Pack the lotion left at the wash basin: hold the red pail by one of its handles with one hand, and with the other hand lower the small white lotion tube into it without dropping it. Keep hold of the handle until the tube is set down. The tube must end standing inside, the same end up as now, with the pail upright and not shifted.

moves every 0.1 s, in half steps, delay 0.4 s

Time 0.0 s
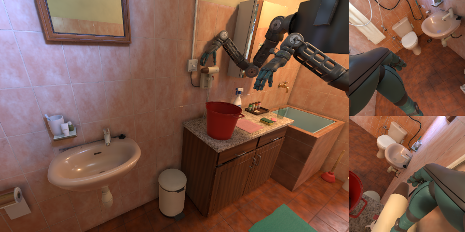C525 R566533567500600501414500449096t515488623i521606624m504606625r487607622e654542573 L612545445500600501586499551096t515512623i521394624m504394625r487393622e702536413

hold
Lm500502500
Li498500500m500519499r500511501
Li496500500m500544485r500542494
Li495500500m502554462r502563467
Lm502539457r503549448
Li498500500m502516471r502521458
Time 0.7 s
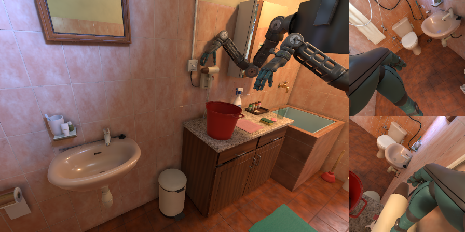C525 R566533567500600501414500449096t515488623i521606624m504606625r487607622e654542573 L612545445500600501586499551096t515512623i521394624m504394625r487393622e702536413

Lr501502478
Lm500501494
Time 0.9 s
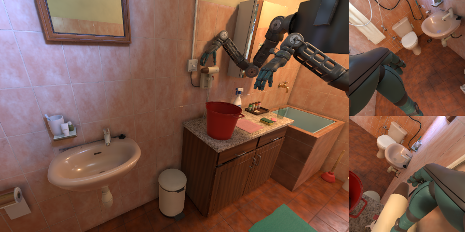C525 R566533567500600501414500449096t515488623i521606624m504606625r487607622e654542573 L612545445500600501586499551090t515512623i519395624m504418622r487412622e702536413

Lm500500495r500499496
Rm500498500
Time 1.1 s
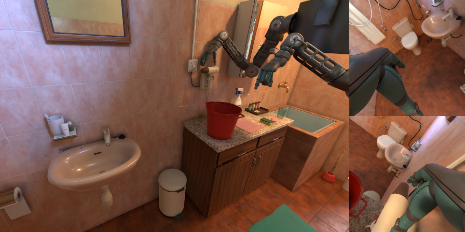C525 R566533567500600501414500449096t515488623i521606624m504606625r487607622e654542573 L612545445500600501586499551073t515512623i516396624m506453590r489458589e702536413

Ri498500500m500481499r500489501
Ri496500500m500456485r500458494
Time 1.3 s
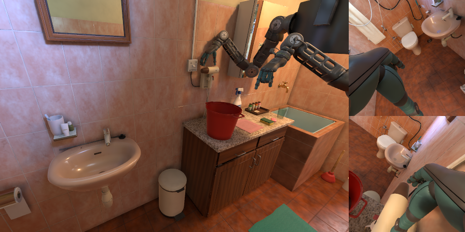C525 R566533567500600501414500449096t515488623i521606624m504606625r487607622e654542573 L612545445500600501586499551071t515512623i515395624m506457579r490460568e702536413

Ri495500500m502446462r502437467
Rm502461457r503452448
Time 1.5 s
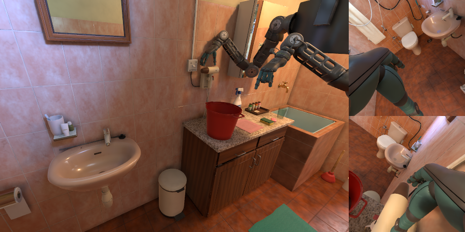C525 R566533567500600501414500449096t515488623i521606624m504606625r487607622e654542573 L612545445500600501586499551072t515512623i515394624m506457575r490460567e702536413

Ri498500500m502484471
Rr501497481
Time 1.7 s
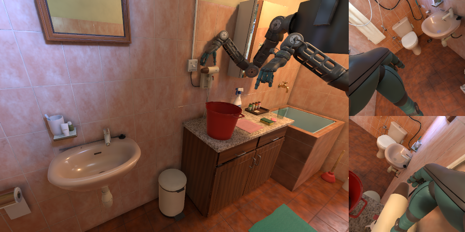C525 R566533567500600501414500449096t515488623i520606624m504592625r487598623e654542573 L612545445500600501586499551072t515512623i515394624m506457574r490460566e702536413

Rm500499494r500499493
Rt500501500i500499500m500500495r500500495
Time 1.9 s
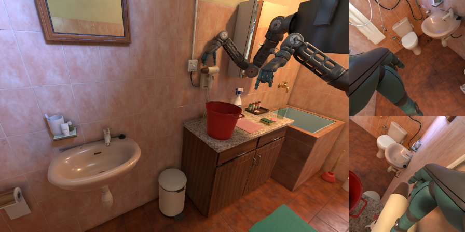C525 R566533567500600501414500449079t515488623i517606624m504559607r488560612e654542573 L612545445500600501586499551072t515512623i515394624m506457574r490460566e702536413

R501500494500504500500t500512501i500489501r500501497
R504502484498512499500t500515501i500487501
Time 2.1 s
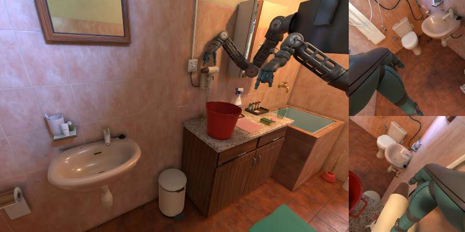C525 R566533567500600501414500449071t515488623i516604624m506544581r490540574e654542573 L612545445500600501586499551072t515512623i515394624m506457574r490460566e702536413

R508504471496520498500t500514501i500485501
R514504460496528498500t500513500i500486500
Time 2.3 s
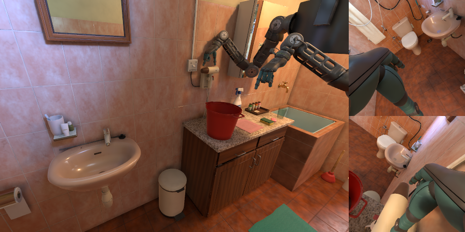C525 R566533567500600501414500449071t515488623i515605624m506543578r490539569e654542573 L612545445500600501586499551072t515512623i515394624m506457574r490460566e702536413

R516502452496534498500t500513500i500487500e526510480
R516502447495536497500t500513500i500488500e530504502
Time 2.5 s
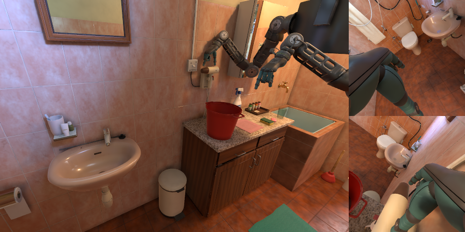C525 R566533566500600500413500451060t515495624i515597625m506543574r490540566e654543572 L612545445500600501586499551072t515512623i515394624m506457574r490460566e702536413

R516502447495538497500t500511500i500490500e529500517
R517504446494538499500t500508500i500495500e523504503
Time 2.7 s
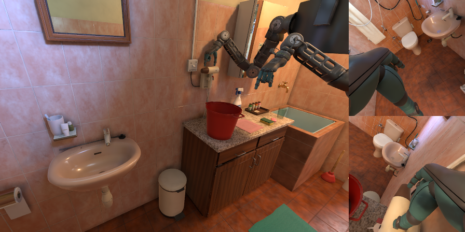C525 R567534564501600499410500456050t515502624i515591625m506543574r490540566e655543571 L612545445500600501586499551072t515512623i515394624m506457574r490460566e702536413

R516504443494538499500t500502500i500497500e516504495
R516504443495538497500t500498500i499500500e506502497
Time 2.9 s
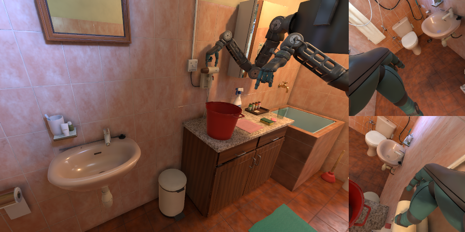C525 R569534557501600497404500471034t515513624i515580625m506543574r490540566e660544569 L612545445501600501586499551072t515512623i515394624m506457574r490460566e702536413

R517504446495538497500t500504499i500493499r500500499e501502489
R517504446495538497500t500501500i500499500r500500499e495502493
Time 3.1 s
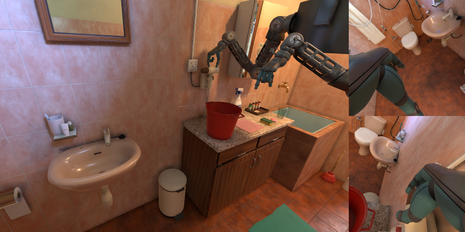C525 R571535552502600496401501484024t515519625i515573625m506543574r490540566e662545570 L612545445501600501586499551072t515512623i515394624m506457574r490460566e702536413

R516504443494538499500t500507499i500494499m500500499r500500499e489500490
R514506447495538497500t500500501i500502500m500500501r500500501e489504474
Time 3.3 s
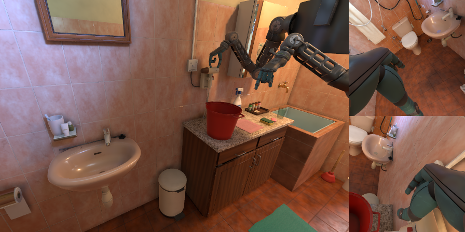C525 R572535547501600494400501495022t515521625i516573625m506543574r490540566e663545569 L612545445501600501586499551072t515512623i515394624m506457574r490460566e702536413

R511512447493538496500t500499500m500500501r500500501e486504475
R505518451493538496500e481500484
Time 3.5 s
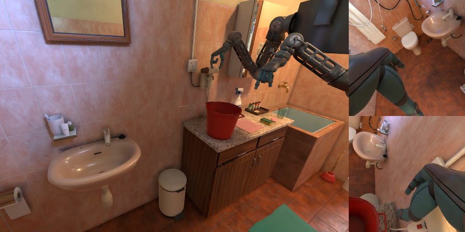C525 R574536541501600492400502509021t515521624i515571625m506543574r490540566e663545568 L612545445500600501586499551072t515512623i515394624m506457574r490460566e702536413

R499528459495538497500e485502481
R494536463495538497500e484502483
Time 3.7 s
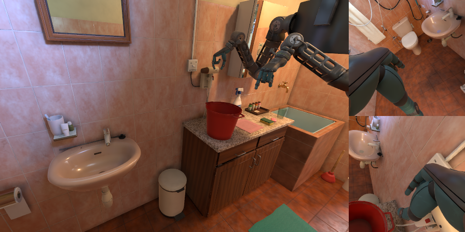C525 R576536535500600490403502522018t515523624i515569625m506543574r490540565e662545568 L612544445500600501586499551072t515512623i515394624m506457574r490460566e702536413

R491542466495538497500e487502482
R483548473495538497500e492502471
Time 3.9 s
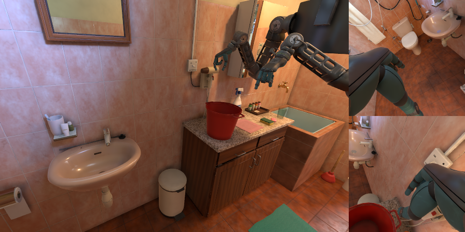C525 R577537530500599488407504536018t515523625i515570625m506543574r490540566e661546564 L612544445500600501586499551072t515512623i515394624m506457574r490460566e702536413

R479556476495538497500
R478558477495538497500
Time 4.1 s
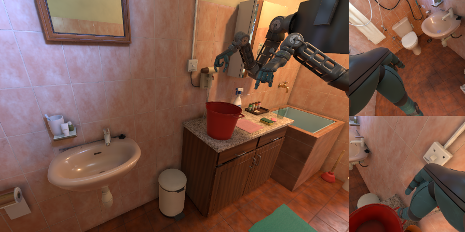C525 R577540525498599486413505548020t515522624i516571625m506543575r490540566e659546563 L612545445500600501586499551072t515512623i515394624m506457574r490460566e702536413

R478560477495538497500
R478560477495538497500
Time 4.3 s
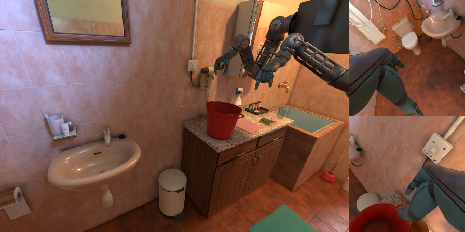C525 R576544522497599485420507560020t515522624i516571625m506543575r490540566e657546561 L612545445501600501586499551072t515512623i515394624m506457574r490460566e702536413

R478560477495538497500
R478558477495538497500
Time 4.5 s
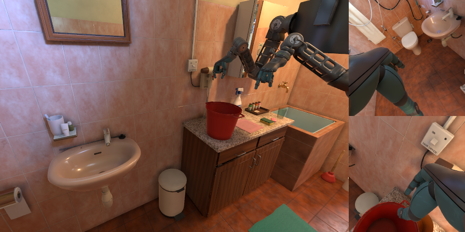C525 R574550519496599483429509570020t515522624i516571625m506543575r490540566e657546557 L612544445500600501586499551072t515512623i515394624m506457574r490460566e702536413

R478560477495536497500
R478560477495536497500e485492456
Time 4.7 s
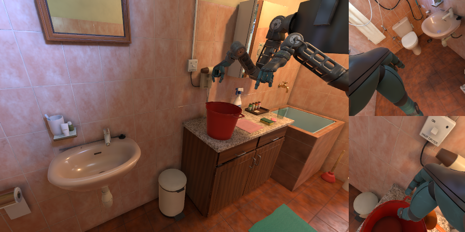C525 R571558516494598482443511581020t515522624i516571625m506543575r490540566e658547549 L612545445500600501586499551072t515512623i515394624m506457574r490460566e702536413

R478556477496536498500e477490466
R478552477496534498500e471490478
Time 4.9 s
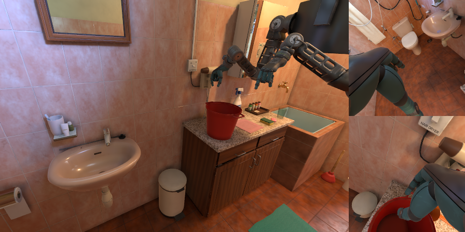C525 R569563515492598481452513587020t515522624i516571625m506543575r490540566e658547546 L612545445500600501586499551072t515512623i515394624m506457574r490460566e702536413

R482544482496530500500e473492483
R487534486496522500500e478492491
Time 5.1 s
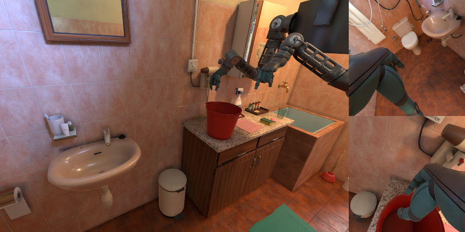C525 R566569512491598480464515592020t515522624i516571625m506543575r490540566e657546540 L612545445500600501586499551072t515512623i515394624m506457574r490460566e702536413

R493520492498514499500e484494496
R497508496
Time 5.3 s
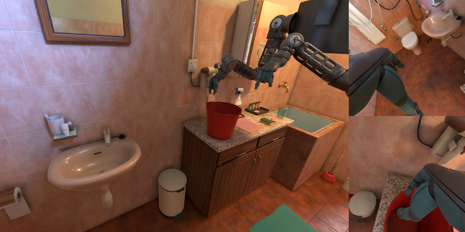C525 R564575510489597480477517596020t515522624i516571625m506543575r490540566e654545536 L612545445500600501586499551072t515512623i515394624m506457574r490460566e702536413

hold
R500500500
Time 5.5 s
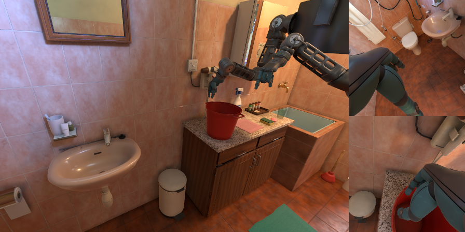C525 R562580508487597480488518598020t515522624i516571625m506543575r490540566e651544535 L612545445500600501586499551072t515512623i515394624m506457574r490460566e702536413

hold
B502500500
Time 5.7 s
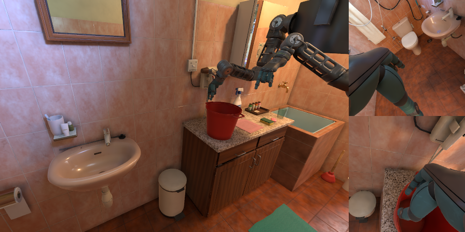C525 R561583507486597480494519598020t515522624i516571625m506543575r490540566e649543534 L612544445500600501586499551072t515512623i515394624m506457574r490460566e702536413

B505500500
B511500500
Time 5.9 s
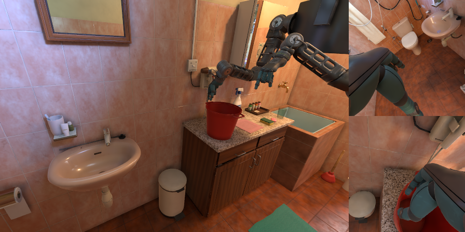C525 R561583507486597480494519598020t515522624i516571625m506543575r490540566e649543534 L612545445500600501586499551072t515512623i515394624m506457574r490460566e702536413

B517500500
B524500500
B529500500
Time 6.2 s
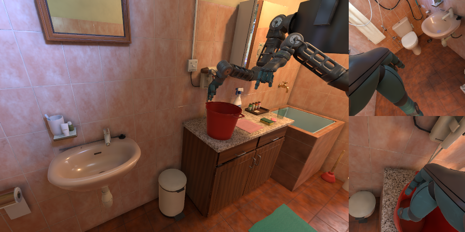C525 R561583507486597480494519598020t515522624i516571625m506543575r490540566e649543534 L612545445501600501586499551072t515512623i515394624m506457574r490460566e702536413

B534500500
B539500500
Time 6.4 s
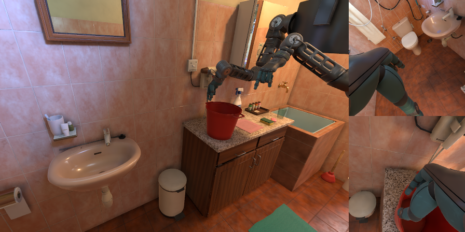C525 R559583506486597480494519598020t515522624i516571625m506543575r490540566e646543532 L610545444501600501586499551072t515512623i515394624m506457574r490460566e699536411

B544500500
B549500500
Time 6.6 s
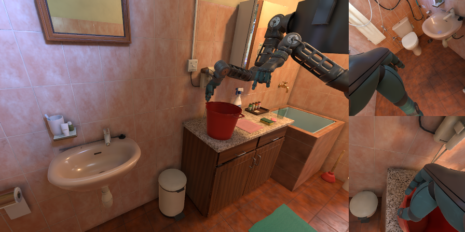C525 R555583504486597480494519598020t515522624i516571625m506543575r490540566e644543531 L607545442500600501586499551072t515512623i515394624m506457574r490460566e697536410

B553500500
B557500500
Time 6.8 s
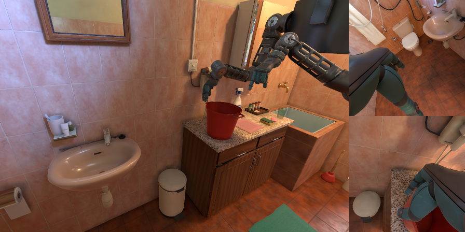C525 R549583500486597480494519598020t515522624i516571625m506543575r490540566e638543527 L601545438500600501586499551072t515512623i515394624m506457574r490460566e691536406

B561500500
B564500500
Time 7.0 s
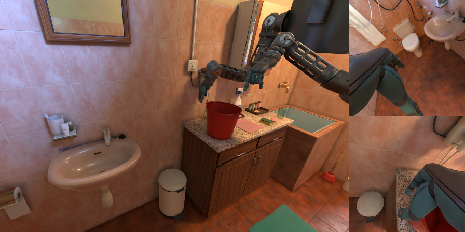C525 R539583495486597480494519598020t515522624i516571625m506543575r490540566e625543520 L591545432500600501586499551072t515512623i515394624m506457574r490460566e678536399

B567500500
B570500500
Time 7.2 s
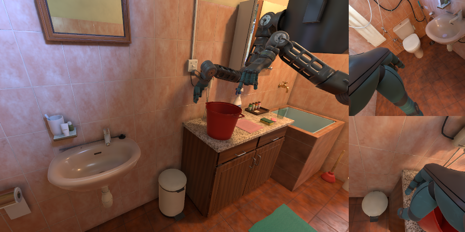C525 R532583490486597480494519598020t515522624i516571625m506543575r490540566e620543517 L583545428500600501586499551072t515512623i515394624m506457574r490460566e673536396

B572500500
B574500500
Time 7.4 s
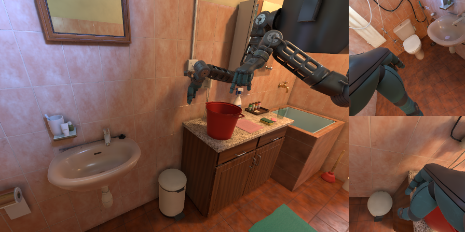C525 R521583484486597480494519598020t515522624i516571625m506543575r490540566e609543511 L572545422500600501586499551072t515512623i515394624m506457574r490460566e662536390

B575500500
B576500501
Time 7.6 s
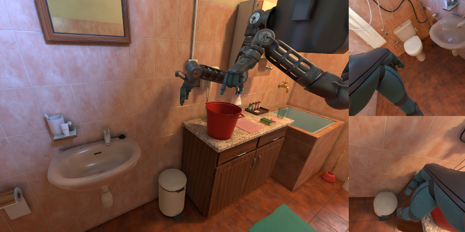C525 R509583477486597480494519598020t515522624i516571625m506543575r490540566e597543503 L560545414500600501586499551072t515512623i515394624m506457574r490460566e650536383

B577500501
B577500500
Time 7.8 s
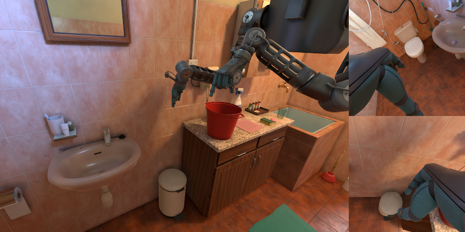C525 R495583469486597480494519598020t515522624i516571625m506543575r490540566e584543496 L547545407500600501586499551072t515512623i515394624m506457574r490460566e637536375

B576500500
B575500500
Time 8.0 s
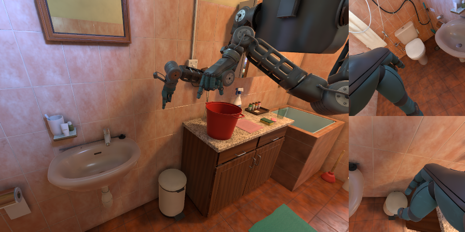C525 R482583461486597480494519598020t515522624i516571625m506543575r490540566e570543488 L533545399500600501586499551072t515512623i515394624m506457574r490460566e623536367

B574499500
B573499500
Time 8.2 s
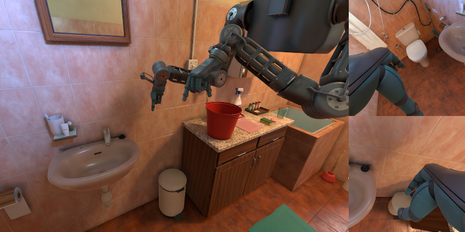C525 R468583453486597480494519598020t515522624i516571625m506543575r490540566e556543480 L520545390500600501586499551072t515512623i515394624m506457574r490460566e610536359

B570500500
B567501500
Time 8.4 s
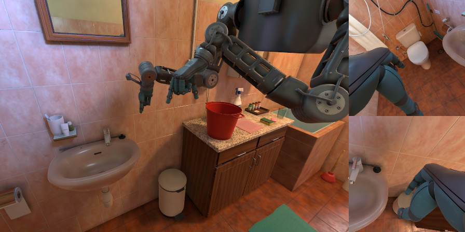C525 R454583445486597480494519598020t515522624i516571625m506543575r490540566e542543471 L505545382500600501586499551072t515512623i515394624m506457574r490460566e596536351

B564500500
B561499500
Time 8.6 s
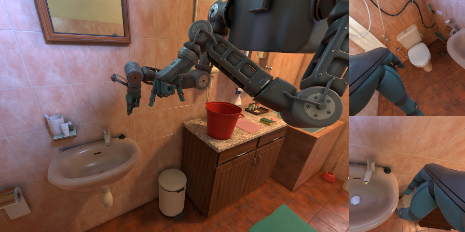C525 R440583437486597480494519598020t515522624i516571625m506543575r490540566e529543464 L492545374500600501586499551072t515512623i515394624m506457574r490460566e582536343

B558500500
B554500500
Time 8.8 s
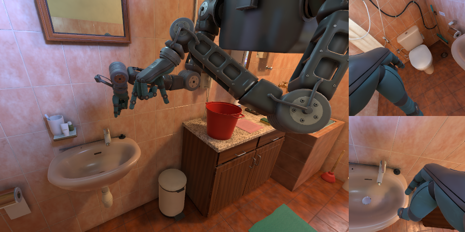C525 R427583429486597480494519598020t515522624i516571625m506543575r490540566e516543456 L479544367500600501586499551072t515512623i515394624m506457574r490460566e569536335

B549500500
B544500500
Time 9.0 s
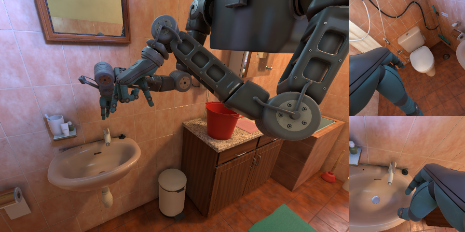C525 R416583422486597480494519598020t515522624i516571625m506543575r490540566e504543449 L467545360501600501586499551072t515512623i515394624m506457574r490460566e557536328

B539500500
B534500500
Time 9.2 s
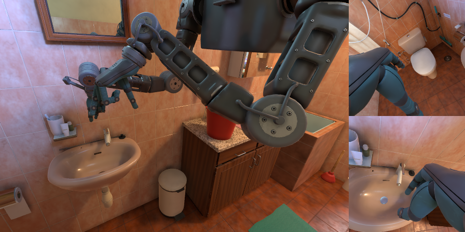C525 R405583416486597480494519598020t515522624i516571625m506543575r490540566e493543443 L456545354500600501586499551072t515512623i515394624m506457574r490460566e547536322

B529500500
B523500500
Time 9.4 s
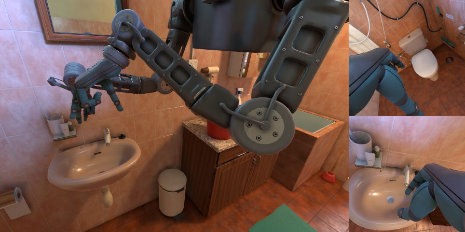C525 R395583411486597480494519598020t515522624i516571625m506543575r490540566e484543437 L447544348500600501586499551072t515512623i515394624m506457574r490460566e537536317

B518500500
B512500500
